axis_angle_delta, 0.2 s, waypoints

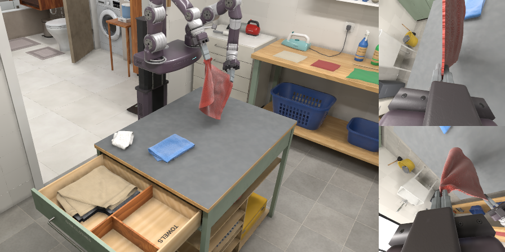R 428 -195 1302, 48 0 -88, -75 53 -41, 5. L 430 74 1087, 42 -63 -66, -87 -7 -48, 7. Base. Camera 1362 -1584 1911, -51 69 -52, 79 61 4

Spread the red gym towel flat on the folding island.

right position: 0.6 -1.8 -1.6; rotation: 0.32 -0.10 -0.94 7.3; gripper: 0.7
left position: 0.8 0.6 1.9; rotation: 0.76 -0.37 0.53 6.8; gripper: 0.0
base: 0.0 0.0 0.0
